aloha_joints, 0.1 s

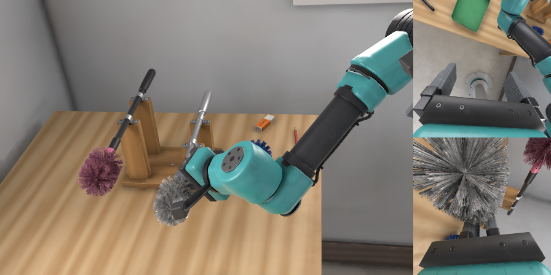R joints -21 75 61 -94 62 9, 891 1 924, 67 -55 -50, 56 -6 82, 14. L joints -22 5 126 -43 37 -129, 513 192 1144, 44 -5 -90, 1 -100 7, 94. Camera 730 769 1575, 12 -80 -59, -99 -7 -10
[-0.388, 0.095, 2.201, -0.746, 0.638, -2.245, 1.00, -0.374, 1.301, 1.057, -1.648, 1.088, 0.152, 0.15]

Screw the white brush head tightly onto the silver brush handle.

[-0.388, 0.094, 2.201, -0.747, 0.638, -2.244, 1.00, -0.340, 1.308, 1.161, -1.977, 1.177, 0.526, 0.00]
